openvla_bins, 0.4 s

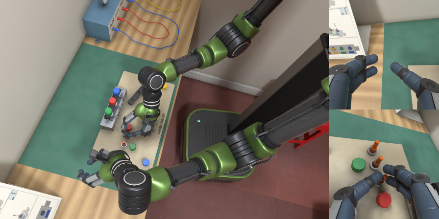R -140 89 859, -66 69 29, -74 -56 -37, 2, tips 0 -11 145, 12 7 146, -12 9 147. L -231 177 686, -80 19 56, 25 -75 61, 20, tips 0 19 145, 12 -19 146, -12 -18 146. Camera 880, 11 -42 -90

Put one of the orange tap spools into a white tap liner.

148 114 113 128 125 127 0 128 130 128 128 127 128 128 127 128 128 128 128 128 128 128 41 128 128 128 128 128 128 128 128 128
